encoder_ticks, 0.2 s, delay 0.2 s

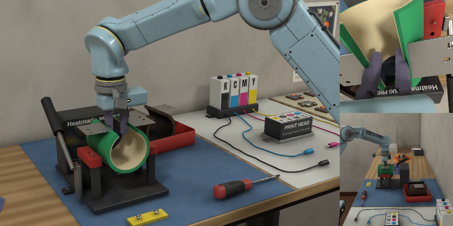R joints -48 35 -5 79 -19 78 19, 472 403 151, 0 0 -100, -2 100 0, 22. Torso joints 416. Camera -409 760 497, 83 -47 -31, -49 -87 0
1506,2445,1987,2945,1833,2937,2260,22,416

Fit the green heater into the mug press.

1506,2464,1989,2985,1857,2864,2285,28,417
